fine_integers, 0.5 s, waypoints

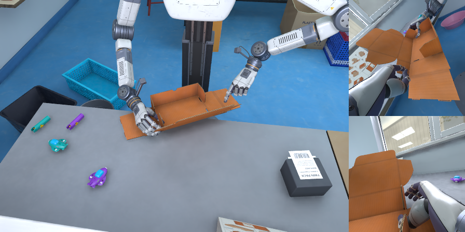R 408 -113 787, 20 84 -50, 91 3 40, 53, tips 15 13 121, 21 81 125, 4 81 125, -13 81 121, -28 83 109. L 204 203 806, 12 -4 -99, -81 57 -12, 0, tips 33 -78 95, 29 -110 122, 5 -40 64, -10 -38 58, -22 -38 55. Base. Camera 1093 57 1608, -67 -11 -74, -14 99 -1
40760,-11286,78665,-14785,-19104,-12640,5312,1519,1259,12140,2125,8067,12491,417,8074,12548,-1263,8106,12148,-2765,8333,10938,20438,20283,80611,-14103,27061,-1395,0,3293,-7836,9468,2902,-10959,12173,546,-4009,6385,-1012,-3803,5844,-2167,-3779,5481,0,0,0

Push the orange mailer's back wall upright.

40657,-11493,78160,-14765,-19273,-12546,6096,147,369,12057,2102,7828,12570,423,8038,12544,-1256,8170,12140,-2798,8313,10898,23820,11601,78173,-16553,23315,950,0,3297,-7838,9459,2902,-10958,12174,542,-4003,6472,-1020,-3807,5828,-2138,-3790,5493,-3,88,1
